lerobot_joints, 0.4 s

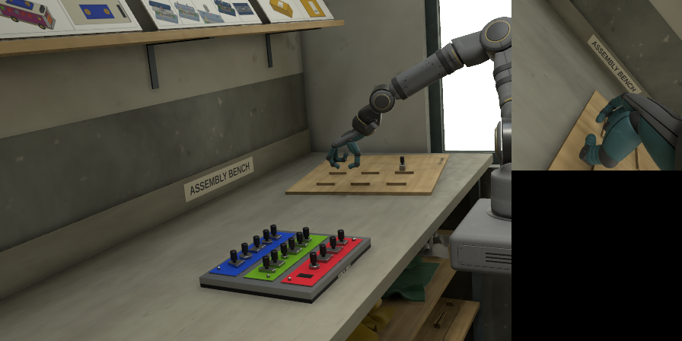R joints 80 35 74 113 -46 24 13, 517 -90 70, 3 1 -100, 100 8 3, 13, tips 14 22 91, 14 57 92, 5 37 62. Torso joints 443. Base. Camera -134 1381 433, 52 -83 -21, -85 -51 -10
{"j1.pos": 80.0, "j2.pos": 34.6, "j3.pos": 74.2, "j4.pos": 112.7, "j5.pos": -46.2, "j6.pos": 24.1, "j7.pos": 12.7, "grip.pos": 16, "thumb_x.pos": 14.4, "thumb_y.pos": 21.7, "thumb_z.pos": 90.5, "index_x.pos": 14.2, "index_y.pos": 57.5, "index_z.pos": 92.1, "middle_x.pos": 5.1, "middle_y.pos": 36.9, "middle_z.pos": 61.9, "t1.pos": 442.6, "forward.pos": 0.0, "left.pos": 0.0, "turn_left.pos": 0.0}

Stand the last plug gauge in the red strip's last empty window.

{"j1.pos": 99.3, "j2.pos": 37.9, "j3.pos": 76.4, "j4.pos": 112.3, "j5.pos": -44.1, "j6.pos": 25.4, "j7.pos": 4.4, "grip.pos": 17, "thumb_x.pos": 14.5, "thumb_y.pos": 21.8, "thumb_z.pos": 90.5, "index_x.pos": 14.2, "index_y.pos": 57.5, "index_z.pos": 92.0, "middle_x.pos": 4.8, "middle_y.pos": 36.7, "middle_z.pos": 61.6, "t1.pos": 442.1, "forward.pos": 0.0, "left.pos": 0.1, "turn_left.pos": 0.0}
